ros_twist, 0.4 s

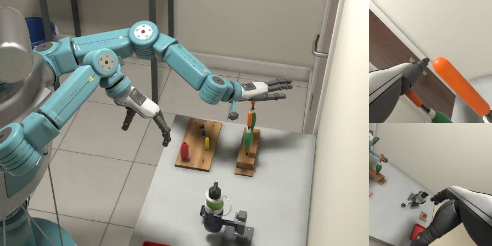R 567 3 326, 0 0 -100, 100 0 0, 96, tips 15 -12 123, 21 106 124, 4 106 125. L 761 438 145, 30 36 -88, -57 -68 -47, 29, tips 55 -104 75, 27 -143 97, 4 -153 102. Camera 1115 -1017 1374, -30 69 -66, 91 40 1

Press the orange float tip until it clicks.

right_twist: {linear: {x: 0.000, y: 0.000, z: 0.000}, angular: {x: 0.00, y: 0.00, z: 0.00}}
right_gripper: {position: 0.096}
right_thumb: {thumb_x: 0.000, thumb_y: 0.000, thumb_z: 0.000}
right_index: {index_x: 0.000, index_y: 0.000, index_z: 0.000}
right_middle: {middle_x: 0.000, middle_y: 0.000, middle_z: 0.000}
left_twist: {linear: {x: -0.002, y: 0.004, z: -0.026}, angular: {x: 0.00, y: 0.00, z: 0.00}}
left_gripper: {position: 0.030}
left_thumb: {thumb_x: 0.000, thumb_y: 0.000, thumb_z: 0.000}
left_index: {index_x: 0.000, index_y: 0.000, index_z: 0.000}
left_middle: {middle_x: 0.000, middle_y: 0.000, middle_z: 0.000}
